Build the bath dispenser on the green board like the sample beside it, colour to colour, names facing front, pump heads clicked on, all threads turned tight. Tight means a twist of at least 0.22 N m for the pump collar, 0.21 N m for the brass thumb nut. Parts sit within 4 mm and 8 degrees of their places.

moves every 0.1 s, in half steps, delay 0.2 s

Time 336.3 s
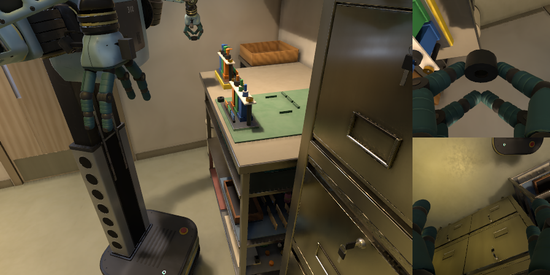C531 R454550361500600500531500595112t519434631i519566631m481566631r481434631e387519335 L478566635501590544400498507029t519522630i519477631m481493626r481507626e412503572

L570518345480568509500e504508504
L572520342482570507500e510512510
L571520343482572505500e519512512
L572520342483572503500e527514518
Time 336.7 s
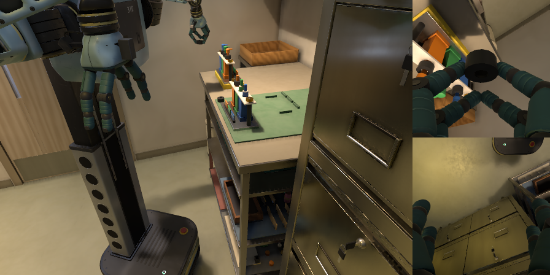C531 R454550361500600500531500595112t519434631i519566631m481566631r481434631e387519335 L488569612508594534408494539029t519522630i519477631m481493626r481507626e412503572

L569520342486572500500e536518521
L571520340489572497500
L571518340489572495500
L572518342489572492500
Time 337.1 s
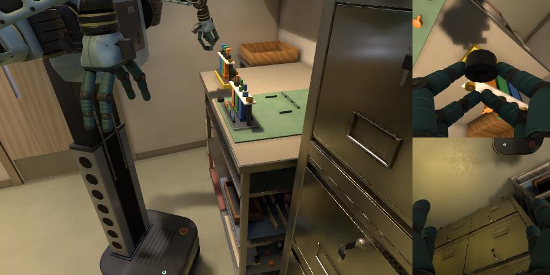C531 R454550361500600500531500595112t519434631i519566631m481566631r481434631e387519335 L502573583518596519435497576029t519522630i519477631m481493626r481507626e418505575

L571520343491572489500
L572520342493572487500e592530525
L571520340495572485500e601536522
L571520340497572483500
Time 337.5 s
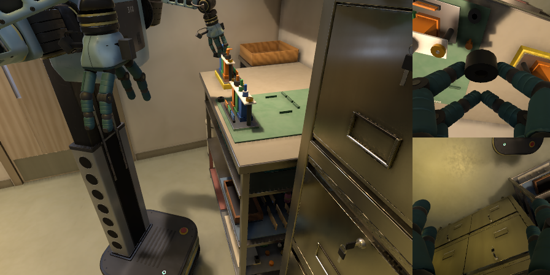C531 R454550361500600500531500595112t519434631i519566631m481566631r481434631e387519335 L514576557527596506470503595029t519522630i519477631m481493626r481507626e430508580

L569520342498570479500
L567522348500568477500
L559526367500558480500
L545530393500546483500
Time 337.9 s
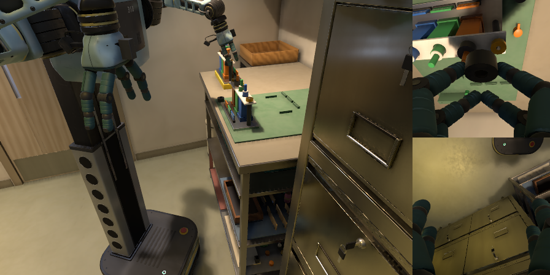C531 R454550361500600500531500595112t519434631i519566631m481566631r481434631e387519335 L524579535534594494505505600029t519522630i519477631m481493626r481507626e444513582

L529532430498530487500
L515526462500518492500
L505516483500508494500
L500508494
